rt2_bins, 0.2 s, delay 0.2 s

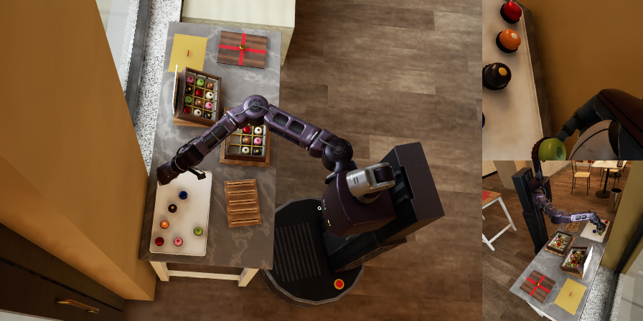R 628 -261 884, 10 -22 -97, 91 42 0, 13, tips 13 21 105, 13 56 106, 6 37 57, -9 34 51, -18 33 46. Base. Camera 610 319 2683, -14 -32 -94, -98 20 8

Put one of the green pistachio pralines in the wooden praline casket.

0 97 110 130 128 128 128 255 128 128 128 128 128 128 128 128 128 128 128 128 128 128 128 128 128 128
